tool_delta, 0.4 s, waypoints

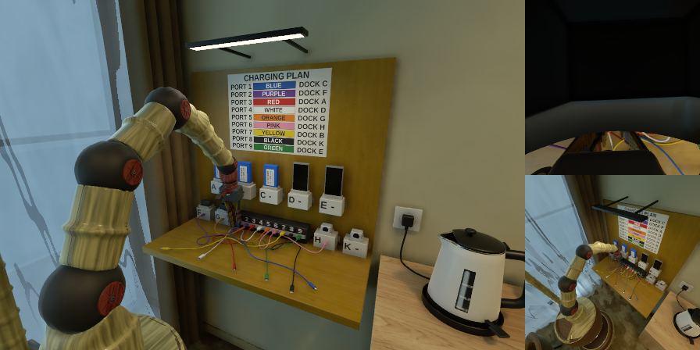R -120 502 1054, 8 98 16, 89 -1 -45, 15. Base. Camera 552, 0 26 97, 100 0 0

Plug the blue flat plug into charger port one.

R511500499500502500485 B500500500
